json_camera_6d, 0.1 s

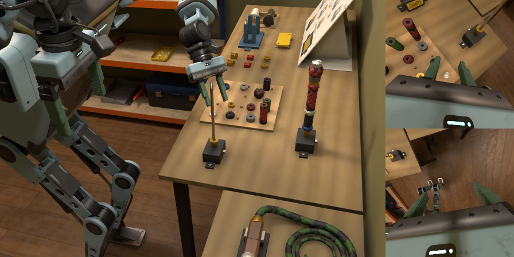R -191 -36 667, 7 78 62, -29 61 -74, 110. L 72 -87 1161, 32 95 0, -91 31 -28, 44. Base. Camera 741, -7 -78 -62
{"right": {"position": [-0.191, -0.036, 0.667], "rotation": [0.954, 0.130, -0.272, -0.293, 0.610, -0.736], "gripper": 0.110}, "left": {"position": [0.072, -0.087, 1.161], "rotation": [0.261, -0.093, -0.961, -0.911, 0.306, -0.277], "gripper": 0.044}, "base": [0.000, 0.000, 0.000]}

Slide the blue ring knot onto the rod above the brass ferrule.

{"right": {"position": [-0.191, -0.036, 0.668], "rotation": [0.954, 0.130, -0.272, -0.293, 0.610, -0.736], "gripper": 0.110}, "left": {"position": [0.083, -0.116, 1.204], "rotation": [0.264, -0.092, -0.960, -0.910, 0.306, -0.279], "gripper": 0.044}, "base": [0.000, 0.000, 0.000]}
